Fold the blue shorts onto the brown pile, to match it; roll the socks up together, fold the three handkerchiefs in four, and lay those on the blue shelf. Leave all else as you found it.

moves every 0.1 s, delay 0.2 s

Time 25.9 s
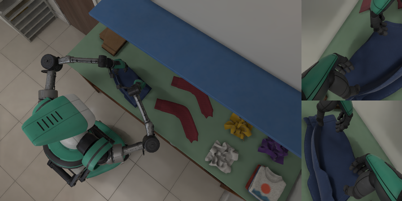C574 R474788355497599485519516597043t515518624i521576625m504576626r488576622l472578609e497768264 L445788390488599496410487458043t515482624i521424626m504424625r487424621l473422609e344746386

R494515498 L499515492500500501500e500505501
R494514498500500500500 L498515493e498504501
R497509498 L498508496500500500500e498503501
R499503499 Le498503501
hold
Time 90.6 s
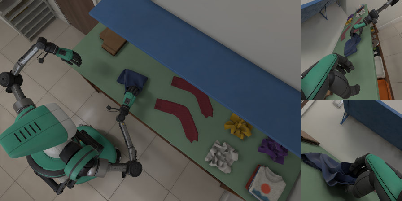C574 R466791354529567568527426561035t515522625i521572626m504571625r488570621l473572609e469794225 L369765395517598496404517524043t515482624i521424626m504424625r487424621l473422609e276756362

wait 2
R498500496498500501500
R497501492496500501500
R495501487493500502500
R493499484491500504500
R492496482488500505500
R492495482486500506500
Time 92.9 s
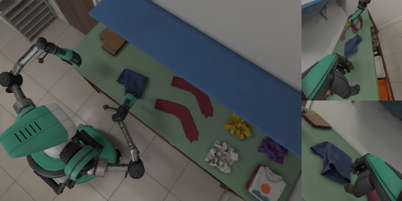C574 R465780337513594531537466586034t515522624i521571626m504571625r488572622l472574609e475777227 L369765395517598496404517524044t515483624i521424626m504424625r487423621l473421609e276756362

R509495512497498503500t500489500i500511500l501508500 L529503505498489501500l500495500
R512494515497497504500r500506500l501505500 L537504506497487502500
R513495517497497504500l500503500 L541504506497485502500
R513496517497497504500 L541504505497485502500
R513496517497498504500 L541505504497484501500
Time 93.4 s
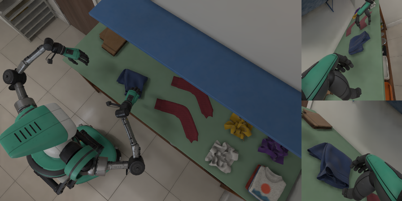C574 R468778343508596528536471589060t515510625i521584626m504584625r488584622l473586610e475777232 L382767397515599494401515507060t515490624i521415626m504415625r487415621l472413609e282755366

R513496517497498504500 L541505504497484501500e526491509
R513497517497497504500 L541505504498484501500
R512497518497497504500 L541505503498485502500
R512499518497498504500 L541507502497485502500
R512499518497498504500 L541507501497484501500
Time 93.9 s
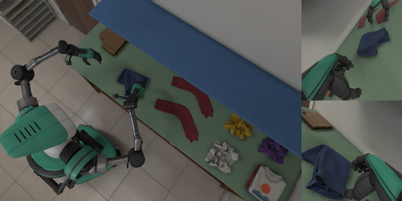C574 R475777351499597522533479592061t515509624i521584626m504584625r488585622l473587609e475775242 L403769399513599493403512479060t515491624i521415626m504415625r487415621l472413609e296751371

R513500518497497504500 L540506500497484501500
R512499519497497504500 L541506500497485501500e536489501
R512500522497498503500 L544506499498486501500
R511500526497498503500 L547506498498486500500
R509501529497498502500 L550507496498486500500
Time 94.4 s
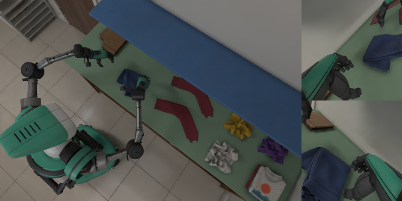C574 R482777362490598515530488595061t515509624i521584626m504584625r488585622l473587609e472772257 L426773399512599490413506451060t515491624i521415626m504415625r487415621l472413609e318746373

R507502531497498502500 L551508495497486500500
R506504532497498502500 L550508494497486500500
R506505530497498503500 L546508495498486500500e549495482
R504506525497498503500 L538510496498486500500
R502507519498498502500 L529511496498486500500
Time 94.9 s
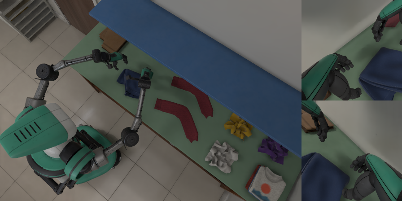C574 R485778376484598509526495596061t515509624i521585626m504584625r488585622l473587609e465766272 L449776396514598487425502433060t515491624i521415626m504415625r487415621l472413609e339745369

R501511511498499501500 L516516497498489500500
R501515505 L507517499500493499500
R501516502500500500500 L501518500
R500515501 L500516500500499500500
R500510499 L500510499
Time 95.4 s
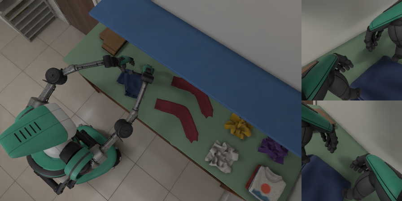C574 R486784383480598505524500597061t515509624i521585626m504584625r488585622l473587609e456760284 L460784395517598488439500421060t515491624i521415626m504415625r487415621l472413609e353746363

R500504499
hold
hold
hold
hold
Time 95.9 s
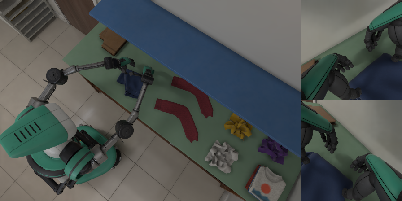C574 R486787383480598505524500597061t515509624i521584626m504584625r488585622l473587609e457763283 L460787395516598487439500421060t515491624i521415626m504415625r487415621l472413609e353748363

R499503500 L500503500
R498508500 L500508500
R498514500 L500514499
R498515500 L500516499
R498515500 L500515500
R497515500499499500500 L500514500
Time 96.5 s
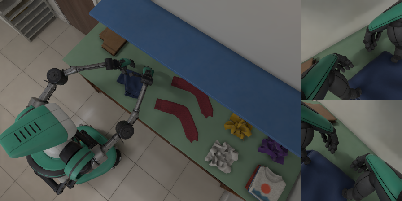C574 R486792383480598505524500597061t515509624i521585626m504584625r488585622l473587609e457765283 L460792395516598487439500421060t515491624i521415626m504415625r487415621l472413609e353749364

R497512500 L500512499
R498508500 L500508499
R499505500 L500505499
L501505499
hold
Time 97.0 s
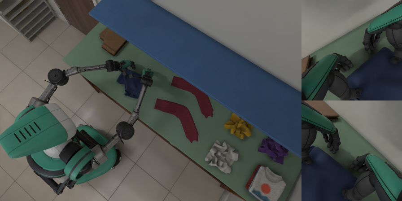C574 R485797383480598504523500597060t515509624i521584626m504584625r488585622l473587609e458769282 L460797395517598487439500421060t515490624i521415626m504415625r487415621l472413609e353752364

R500504501 Lt500502501
hold
hold
R500504501t501500500
hold
Rt502499500 L500504500
Lt500503500
hold
L501504500
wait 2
Rt501503501i500498500m500497500r500497500l500498500 Lt500499500i500502500m500503500r500503500l500502500
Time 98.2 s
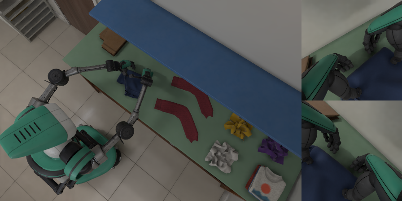C574 R485797383480598504523501597060t515509624i521585626m504584625r488585622l473587609e457769283 L460797395516598487439500421060t515490625i521415626m504415625r487415621l472413609e353752364

Rt501505500i500496500m500495500r500495500l500496500 Lt500496500i500504500m500505500r500505500l500504500
Ri500496500m500495500r500495500 Li500504500m500505500r500505500l500504500
Rt501505500i500495500m500495500r500495500l500497500 Lt500496500i500505500m500505500r500505500l500504500
Rt501505500i500495500m500495500r500495500l500496500 Lt500496500i500505500m500505500r500505500l500504500
Rt501505500i500495500m500495500r500495500 Lt500496500i500505500m500505500r500505500l500504500
Ri500495500m500495500r500495500l500497500 Lt500495500i500506500m500505500r500505500l500504500
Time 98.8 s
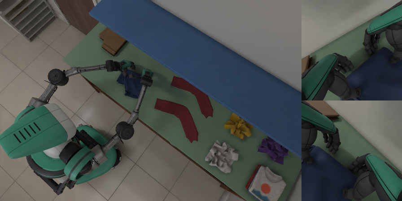C574 R485797383480598504523501597053t514511624i521579626m504578625r488578622l473582610e457769282 L460797394516598487439500421052t515489624i521421626m504422625r487421621l472418610e353752364

Rt501506500i500494500m500495500r500495500l500497500 Li500506500m500505500r500505500l500503500
Ri500494500m500495500r500495500l500497500 Lt500495500i500506500m500505500r500505500l500504500
Rt501501500i500494500m500495500r500495500l500497500 Lt500494500i500506500m500505500r500505500l500504500
Ri500494500m500495500r500495500l500497500 Li500506500m500505500r500505500l500504500
Ri500494500m500495500r500495500l500496500 Lt500493500i500506500m500505500r500505500l500504500
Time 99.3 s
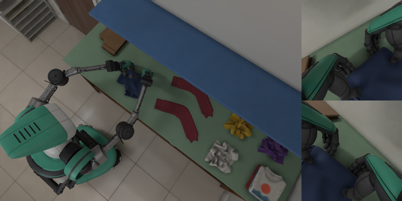C574 R485797382480598504523501597045t514511624i521571626m504570625r488571622l473578610e457769282 L460797394516598487439500421044t515488625i521429626m504429625r488429621l472424610e353752364

Ri500494500m500495500r500495500 Lt500498500i500506500m500505500r500505500l500504500
Ri500494500m500495500r500495500l500496500 Li500507500m500505500r500505500l500505500
R500505502i500494500m500495500r500495500l500496500 L501505501i500507500m500505500r500505500l500505500
Ri500493500m500495500r500495500l500496500 Li500507500m500505500r500505500l500506500
R500504501i500493499m500495500r500495500l500495500 Li500508499m500505500r500505500l500506500
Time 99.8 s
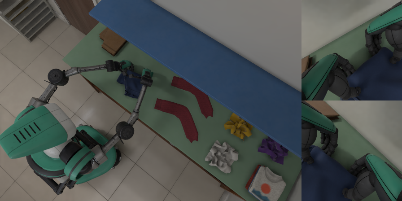C574 R485797383480598504523501597037t514510624i521562626m504562625r488562622l473572610e457769282 L460797394516598487439500421035t515488625i521439626m504438625r488437621l472432610e353752364

Ri500492499m500495500r500495500l500495500 Li500508499m500505500r500505500l500506500
R500505501i500492499m500495500r500494500l500495500 Li500508499m500505500r500505500l500506500
Rm500495500r500494500l500494500 Li500507499m500505500r500505500l500506500
Ri500494499m500494500r500494500l500494500 Li500507498m500505500r500505500l500506500
Ri500495499m500494500r500494499l500494500 Lm500505500r500505500l501506500
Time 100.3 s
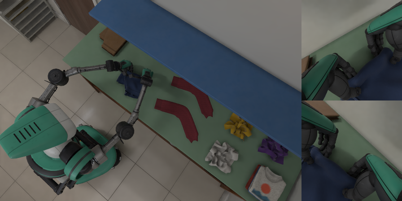C574 R485797383480598504523501597030t514510624i521553626m504555626r488556622l473565610e457769282 L460797395516598487439500421028t515489625i521447626m504444626r487444622l472440610e353752364

Rm500494499r500495499l500494500 Lm500506500r500505500l501506500
Rt502524497i499491496m500496497l500490500 Lt501484499i499504499m500502499r500504500l500505499
Rt504540491i498484492m501493495 Lt502467494i498512495m500506497
Rt505550484i497479489m501490494 Lt504453485i497519490m501509494
Ri497482490m501489495 Lt504454482i497520489m501512494
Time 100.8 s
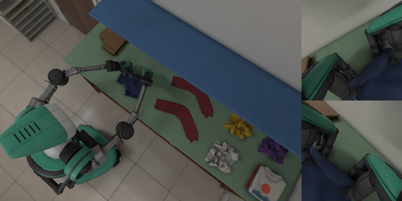C574 R484797383480598504523501597014t515517624i521545624m504547624r487548621l472552610e457769282 L460797394517598487439500421017t515484625i521454624m504451625r487452622l472450609e353752364

Rt504537484m500489495 Lm500513494
Rt504539483i497481489
R501506500t504540483 Lt504460482
hold
Rt504540482 Lt504460481
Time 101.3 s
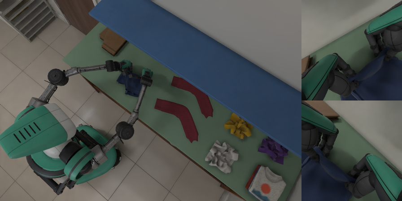C574 R484797383480598504523500597004t516527623i521545624m504546624r487548622l473549610e457769282 L460796395517598487439500421004t516472624i521453624m505453626r487452622l472451609e353752364

Lt504460481i497522488
Rt504540482
R501505500
hold
hold
hold
R501506501
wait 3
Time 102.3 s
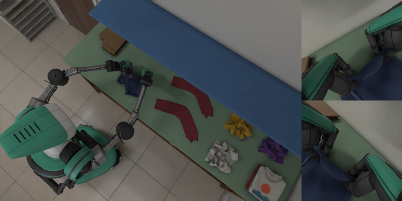C574 R484797383480598504523500597003t516528623i521546624m504546625r487548622l473549610e457769282 L460796395517598487439500421004t517472624i521453624m505453626r487452622l472451609e353752364

R501505500
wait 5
R501500500501501500500 L500499500
R501493499 L499493499501500500500
R501483497502501500500 L498484498503500499500
R500473495503500499500 L497475497503500499500
R499470493504500498500 L496471494503500499500
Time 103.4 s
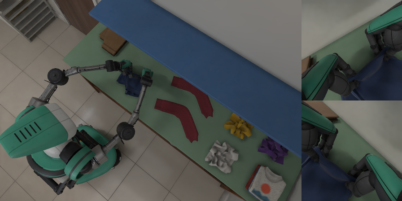C574 R485795383480598505523499597003t516528623i521546624m504546625r487548622l473549610e458769281 L460795394517598488439501421004t516471623i521453625m505452626r487452622l472451609e353752364

R498471491504500498500 L495472492504500499500
R497473489504501499500 L494474489504501498500
R495474486504501499500 L493474488504501498500m500513492e487484502
R493474485504500498500 L492474487504500498500e488483501
R493474484504500498500 L491474486504500499500e488484500
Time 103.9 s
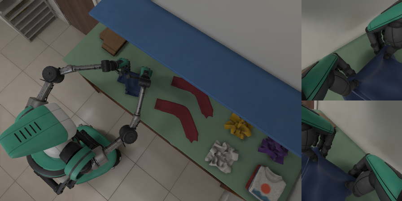C574 R483780378484598513524491597003t516529623i521547624m504546625r487548622l473549610e464769274 L458779390520598495439509421003t516471623i521453625m505452626r487452622l472451609e347743365

R492474484503501499500 L490474486504501499500e487485500
R491475484503501499500 L489475486503502499500
R489475484503501499500 L488475486503502498500
R489476483503502499500 L487476485503502498500
R488476483503502499500e507497486 L487476484503502499500
